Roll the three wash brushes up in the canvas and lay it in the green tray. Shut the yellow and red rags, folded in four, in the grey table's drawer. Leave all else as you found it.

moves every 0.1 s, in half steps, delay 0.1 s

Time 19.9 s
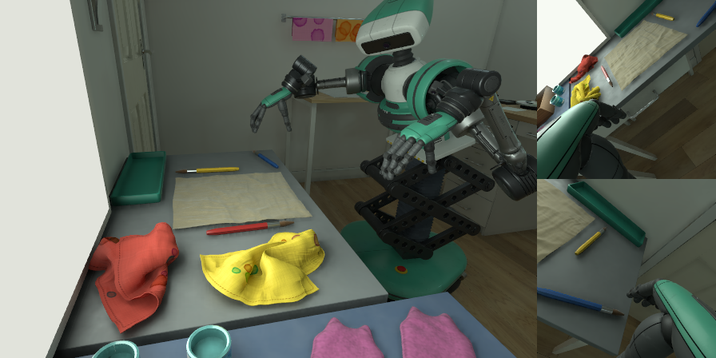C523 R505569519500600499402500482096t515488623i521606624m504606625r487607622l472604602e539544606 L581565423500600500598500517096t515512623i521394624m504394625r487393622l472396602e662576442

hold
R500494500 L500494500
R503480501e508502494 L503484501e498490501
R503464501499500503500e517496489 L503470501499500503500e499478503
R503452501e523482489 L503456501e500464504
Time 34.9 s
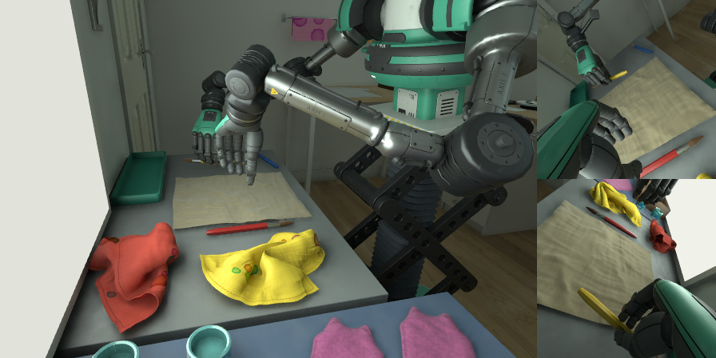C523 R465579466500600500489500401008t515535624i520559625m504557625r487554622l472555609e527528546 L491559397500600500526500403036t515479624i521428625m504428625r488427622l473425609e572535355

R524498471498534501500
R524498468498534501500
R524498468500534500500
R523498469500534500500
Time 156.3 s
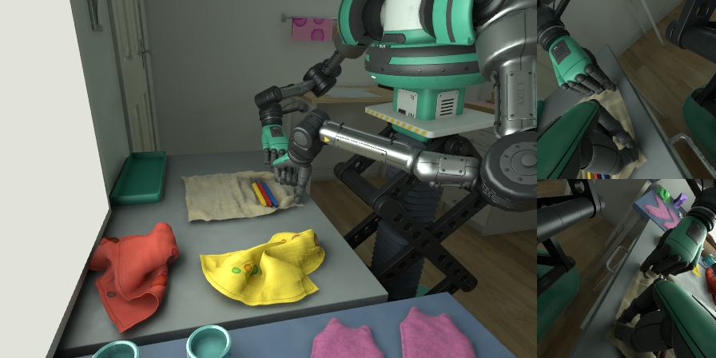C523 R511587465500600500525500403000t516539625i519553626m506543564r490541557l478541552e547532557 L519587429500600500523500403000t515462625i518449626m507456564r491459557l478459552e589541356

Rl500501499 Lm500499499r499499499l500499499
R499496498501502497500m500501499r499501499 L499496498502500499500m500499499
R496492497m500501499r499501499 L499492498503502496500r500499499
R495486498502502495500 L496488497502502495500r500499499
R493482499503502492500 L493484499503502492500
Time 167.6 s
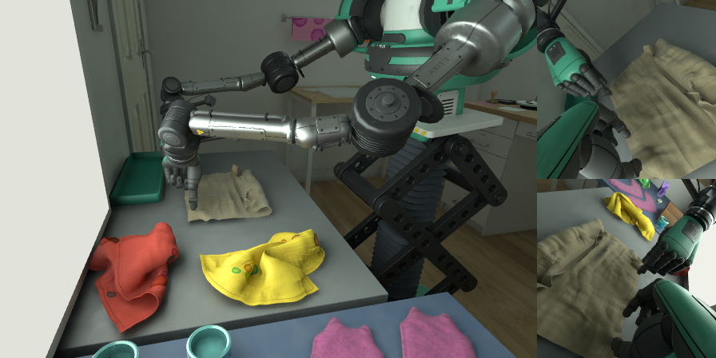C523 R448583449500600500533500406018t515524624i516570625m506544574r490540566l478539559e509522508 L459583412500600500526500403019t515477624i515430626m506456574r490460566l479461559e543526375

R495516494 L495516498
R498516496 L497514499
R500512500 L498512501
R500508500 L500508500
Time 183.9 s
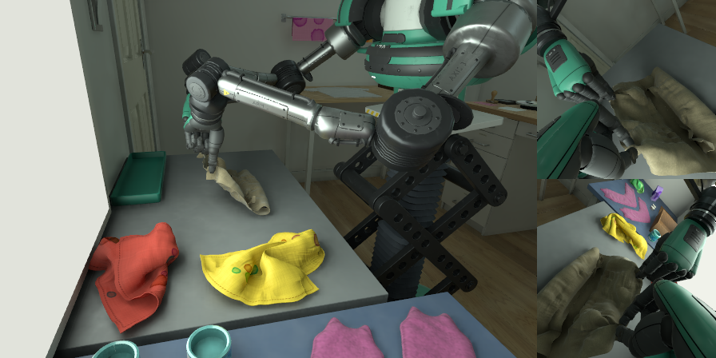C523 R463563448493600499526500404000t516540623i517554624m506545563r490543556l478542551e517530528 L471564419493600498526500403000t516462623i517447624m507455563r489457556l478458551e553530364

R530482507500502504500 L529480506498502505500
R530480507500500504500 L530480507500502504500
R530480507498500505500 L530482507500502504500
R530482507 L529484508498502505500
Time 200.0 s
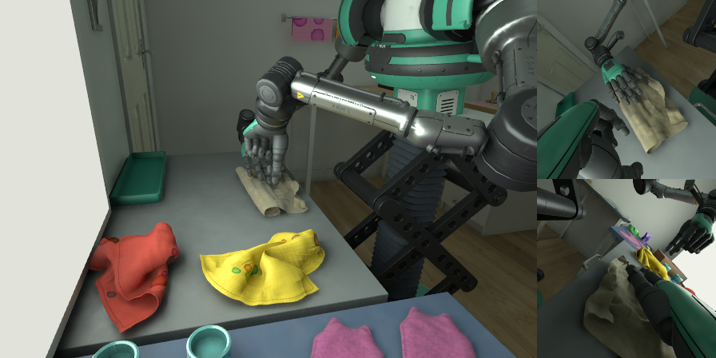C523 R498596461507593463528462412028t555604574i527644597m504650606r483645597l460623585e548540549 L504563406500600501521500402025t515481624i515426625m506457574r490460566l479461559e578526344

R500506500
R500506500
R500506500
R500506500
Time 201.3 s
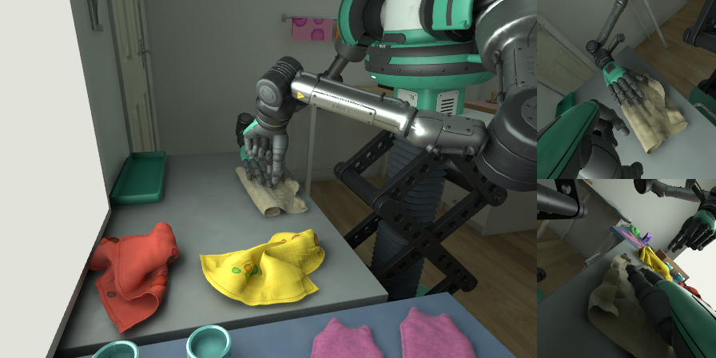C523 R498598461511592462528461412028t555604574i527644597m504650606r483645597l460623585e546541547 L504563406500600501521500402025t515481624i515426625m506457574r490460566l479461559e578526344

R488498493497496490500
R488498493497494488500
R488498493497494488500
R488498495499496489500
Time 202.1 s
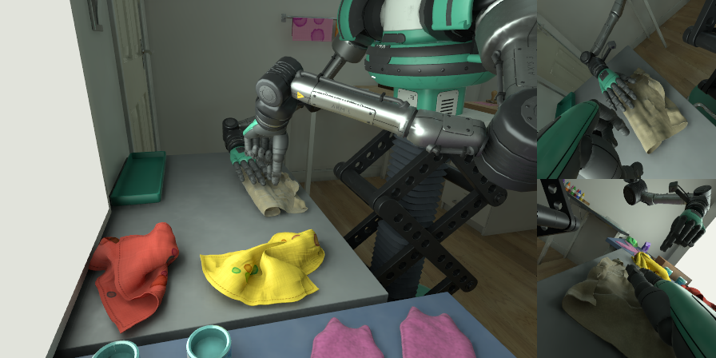C523 R495597458524589460528454416028t555604574i527644597m504650606r483645597l460623585e540542539 L504563406500600501521500402025t515481624i515426625m506457574r490460566l479461559e578526344

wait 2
R501502502
hold
R500504500
R500504500
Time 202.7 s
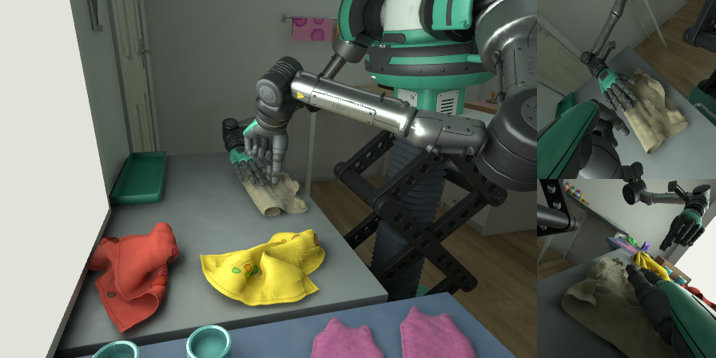C523 R495598458524588460528454415028t555604574i527644597m504650606r483645597l460623585e540542539 L504563406500600501521500402025t515481624i515426625m506457574r490460566l479461559e578526344

R500504500
R500504500
R500504500
hold
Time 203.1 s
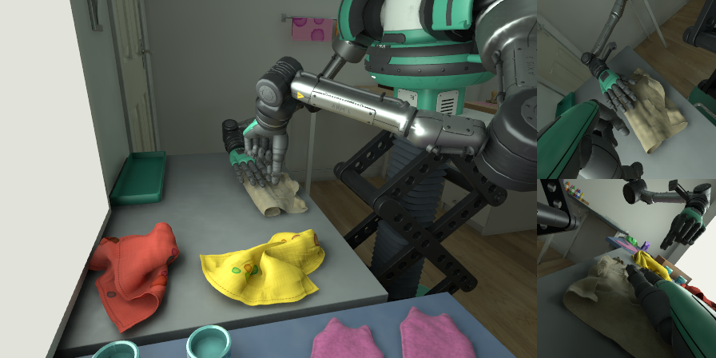C523 R495598458524588460528454415028t555604574i527644597m504650606r483645597l460623585e540543538 L504563406500600501521500402025t515481624i515426625m506457574r490460566l479461559e578526344

R500502500
R500504500
R500504500
R500504500
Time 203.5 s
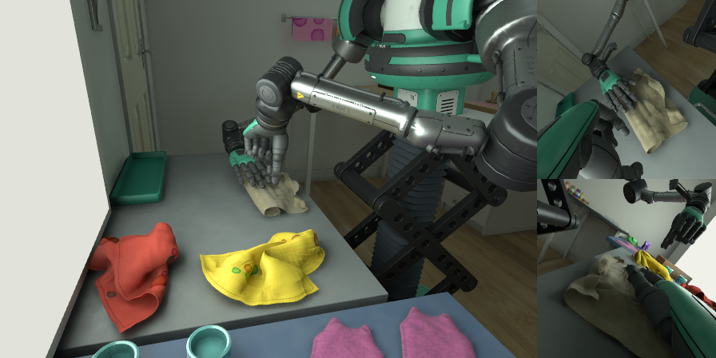C523 R494599458524588460528454415028t555604574i527644597m504650606r483645597l460623585e540543538 L504563406500600501521500402025t515481624i515426625m506457574r490460566l479461559e578526344

R500504500
R502504499
R502504499
R500504500
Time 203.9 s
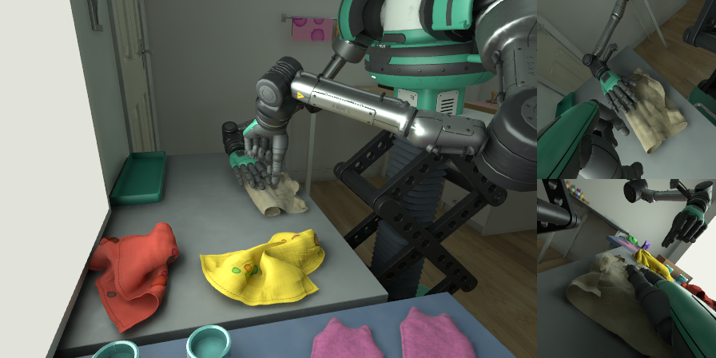C523 R495600458524589460528454415028t555604574i527644597m504650606r483645597l460623585e540543538 L504563406500600501521500402025t515481624i515426625m506457574r490460566l479461559e578526344

R500504500
Rm500499500
R501502502m500504495
R500500500m500501498
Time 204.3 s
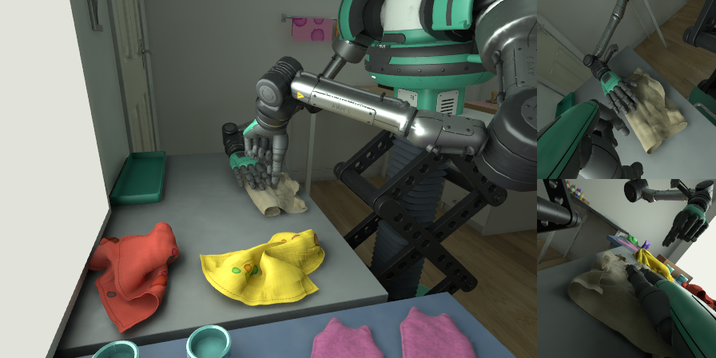C523 R495601458524588460528454416028t555604574i527644597m505650606r483645597l460623585e540543537 L504563406500600501521500402025t515481624i515426625m506457574r490460566l479461559e578526344

R500500500m500505493
Rm500501496
hold
Rm500502497
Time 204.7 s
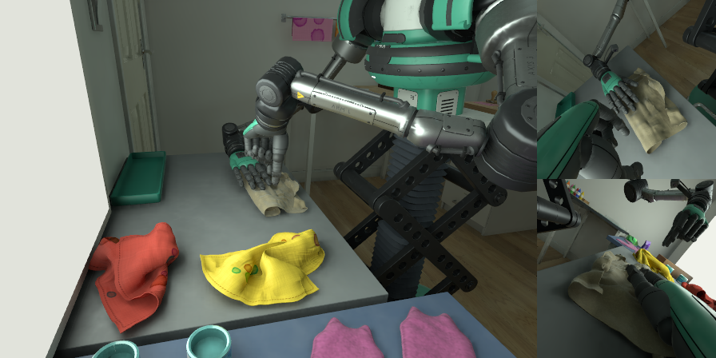C523 R495601458524588460528454415029t555604574i527644597m504652603r483645597l460623585e540543537 L504563406500600501521500402025t515481624i515426625m506457574r490460566l479461559e578526344

Rm500502499
Rm500500502
Rm500499501
hold
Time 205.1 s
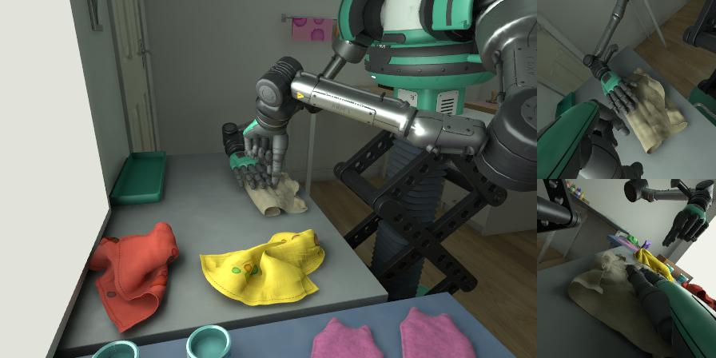C523 R495601458524589460528454415030t555604574i527644597m504653603r483645597l460623585e540543537 L504563406500600501521500402025t515481624i515426625m506457574r490460566l479461559e578526344

R503500501500502504500
R503500501497504508500
R504500500496506511500
R502500499496506511500
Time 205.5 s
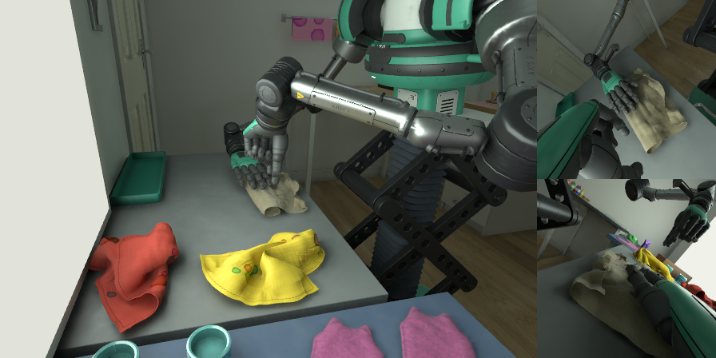C523 R495601458520589459528455415030t555604574i527644597m504653602r483645597l460623585e542543539 L504563406500600501521500402025t515481624i515426625m506457574r490460566l479461559e578526344

R503500501497504508500
hold
hold
hold
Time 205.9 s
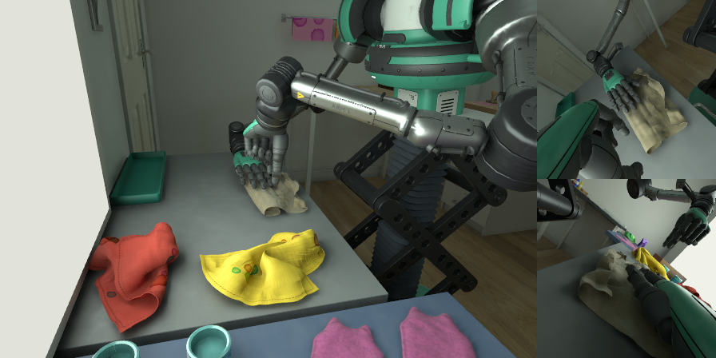C523 R495601458515589457528455415030t555604574i527644597m504653601r483645597l460623585e544544540 L504563406500600501521500402025t515481624i515426625m506457574r490460566l479461559e578526344

hold
R500500500
R500502500
hold
R500502500
R500502500
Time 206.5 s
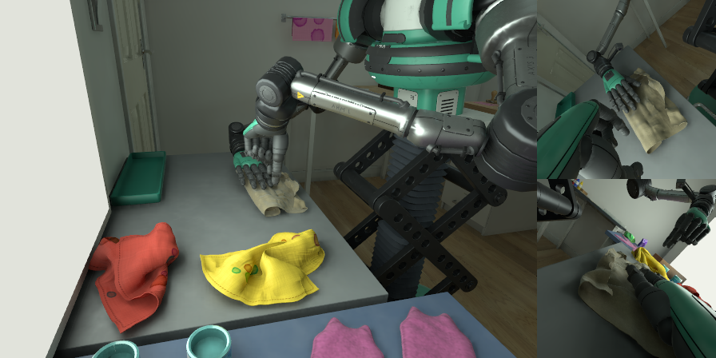C523 R495601458515589457528455415030t555604574i527644597m504653601r483645597l460623585e544544540 L504563406500600501521500402025t515481624i515426625m506457574r490460566l479461559e578526344

R500502500
R500502500
R500502500
hold
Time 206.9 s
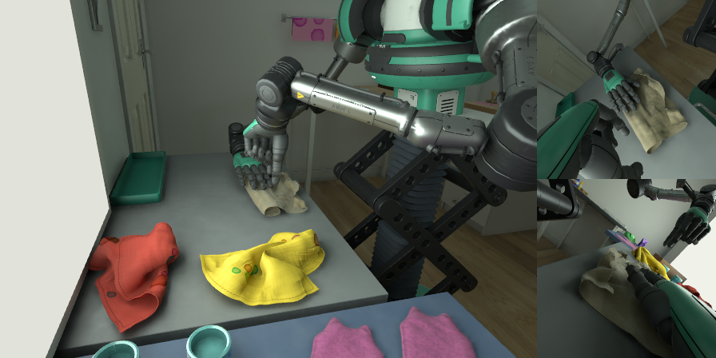C523 R495602458515589457528455415030t555604574i527644597m504653601r483645597l460623585e544544540 L504563406500600501521500402025t515481624i515426625m506457574r490460566l479461559e578526344

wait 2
R500500500
R497502499r499500501
R492502497
R489502496m500500501
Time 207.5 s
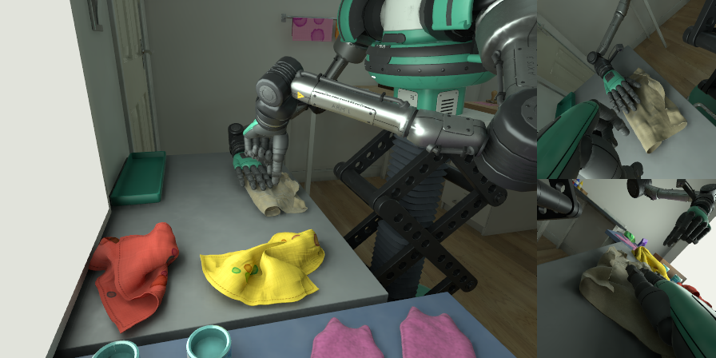C523 R494602458515589457528454415030t555604574i527644597m505654601r482646596l460623585e543544539 L504563406500600501521500402025t515481624i515426625m506457574r490460566l479461559e578526344

R488502497
R487502495r500498502
R487500495m499500500
R487500495m500501499r500498503
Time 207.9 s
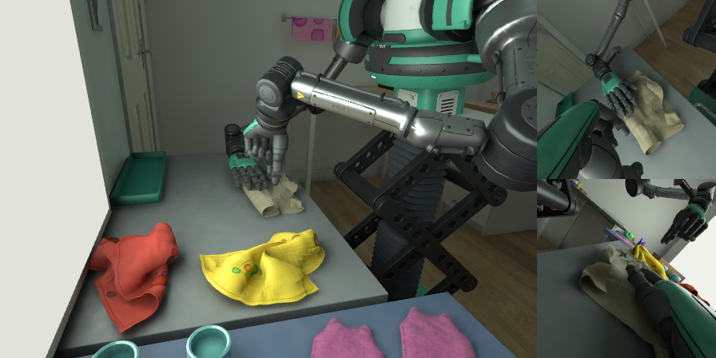C523 R491602457515589457528454416030t555604574i527644597m505655601r482645597l460623585e541544537 L504563406500600501521500402025t515481624i515426625m506457574r490460566l479461559e578526344

R485500496
R485502496r500499501
R485502496r500500499
R487502495i500499501r500500499
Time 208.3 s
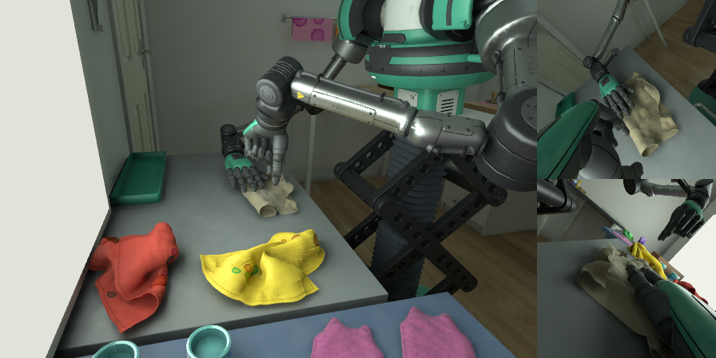C523 R488603456515589457528454416031t555604574i527645595m505655600r482642601l460623585e539544535 L504563406500600501521500402025t515481624i515426625m506457574r490460566l479461559e578526344

R484500494r500499500
R485502496i499498502
R487502495r500504495
R487500495i499498502
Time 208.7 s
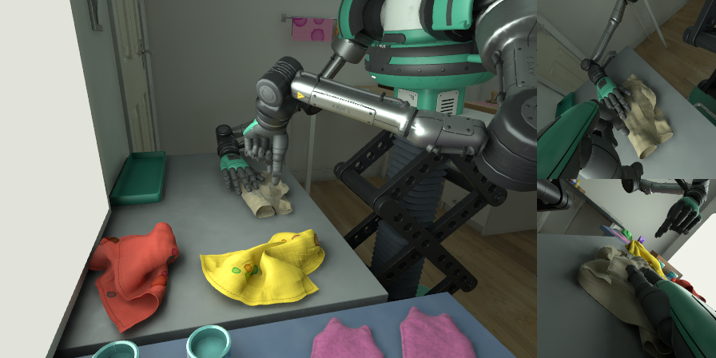C523 R485603455515589457528454416031t555604574i527644596m505656600r483639604l460623585e536544532 L504563406500600501521500402025t515481624i515426625m506457574r490460566l479461559e578526344

R487500495
R485502496i499498502
R485502496
R487502495
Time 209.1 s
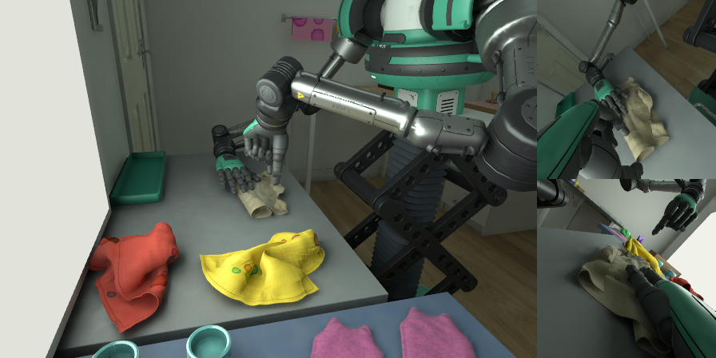C523 R482603454515589457528454416031t555604574i527644596m505656600r483642601l460623585e534543529 L504563406500600501521500402025t515481624i515426625m506457574r490460566l479461559e578526344

R489500496i499497503
R492500497r500499500
Ri499497504r500503496
hold
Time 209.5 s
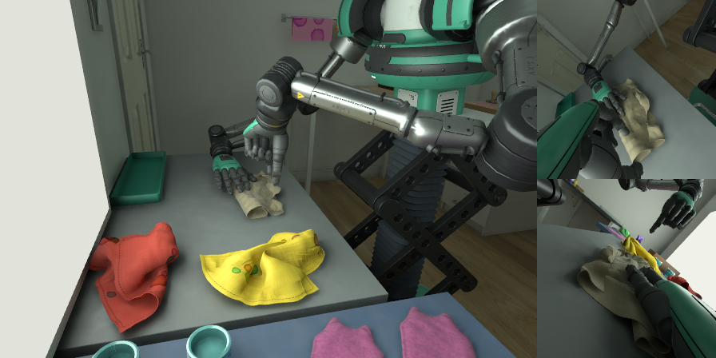C523 R481603454515589457528454416031t555604574i527644596m505655600r483640603l460623585e532543528 L504563406500600501521500402025t515481624i515426625m506457574r490460566l479461559e578526344

R500502500
hold
hold
R497502499
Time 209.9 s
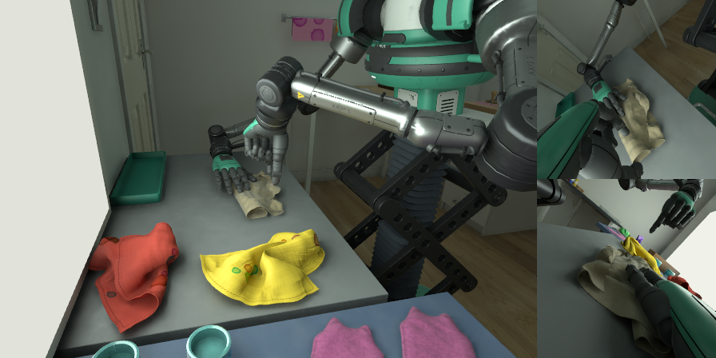C523 R481603454515589457528454416031t555604574i527644596m505655600r483642601l460623585e532543528 L504563406500600501521500402025t515481624i515426625m506457574r490460566l479461559e578526344

R495502498 L497500499
R492502497i499496504 L495500498
R489502496 L490500498
R487502495i499496505 L489500496
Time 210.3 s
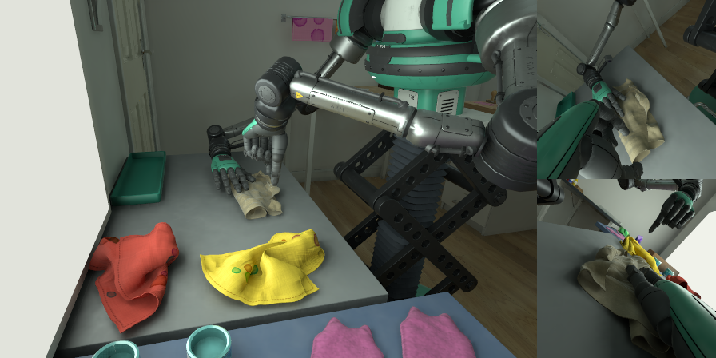C523 R479603453515589456528454416031t555604574i527644596m505655600r483642601l460623585e531542527 L503563406500600501521500402025t515481624i515426625m506457574r490460566l479461559e578526344

R485502496 L489500496
R485502496 L489500496
R487502495i500496504 L488500497
R487502495 L488498497
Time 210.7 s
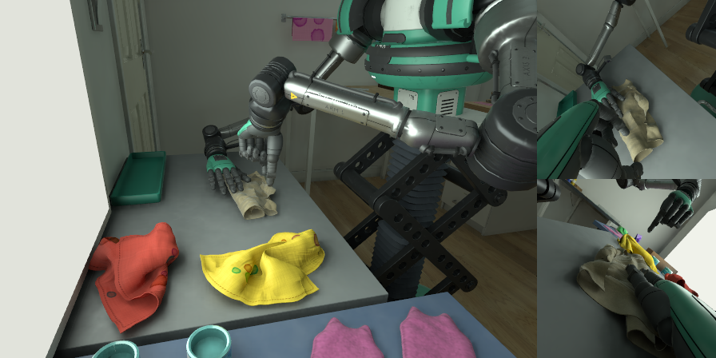C523 R476603452515589457528454416030t556604574i526643598m505655600r483642601l460623585e529541524 L500563405501600501521501402025t515481624i515426625m506457574r490460566l479461559e576526345

R484502494 L489498496
R484502494 L489500496
R484502494501502502500 L489502496
R484502494 L489500496
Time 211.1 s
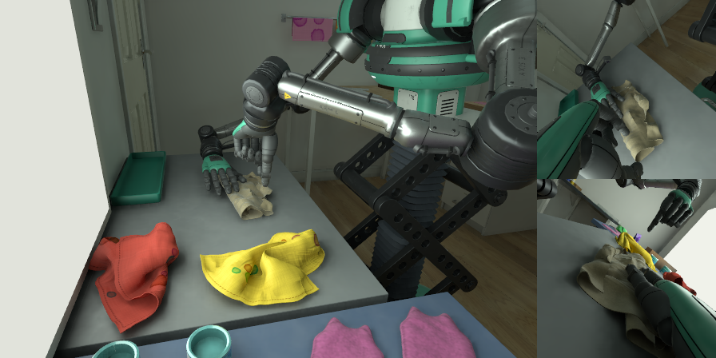C523 R473603451515589457528454416030t556604574i527642598m505655600r483642601l460623585e526540521 L498563404501600501521500402025t515481624i515426625m506457574r490460566l479461559e574526346

R484502494i499498502 L490498498
R484502494 L488500497
R484502494 L488500497
R484502494 L489500496
